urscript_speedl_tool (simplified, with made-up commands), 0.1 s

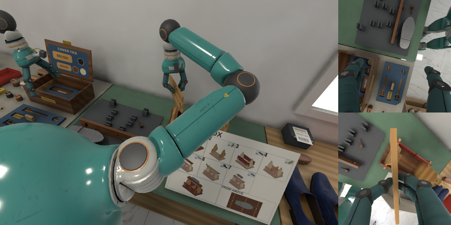R 74 404 609, 22 98 1, 94 -21 28, 1, tips 0 -10 145, 12 9 146, -12 9 146. L -471 441 621, 26 97 -2, -10 1 -99, 126, tips 0 75 145, 12 -74 147, -12 -74 147. Base. Camera 711, 7 66 75, 99 -11 0

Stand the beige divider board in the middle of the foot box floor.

right: speedl(in_tool([-0.024, 0.154, 0.075, -0.08, -0.14, 0.71]), a=5)
right: rq_move(255)
right: set_thumb([0.000, 0.000, 0.000])
right: set_index([0.000, 0.000, 0.000])
right: set_middle([0.000, 0.000, 0.000])
left: speedl(in_tool([0.000, 0.000, 0.000, 0.00, 0.00, 0.00]), a=5)
left: rq_move(0)
left: set_thumb([0.000, 0.000, 0.000])
left: set_index([0.000, 0.000, 0.000])
left: set_middle([0.000, 0.000, 0.000])
set_base([0.000, 0.000, 0.00])
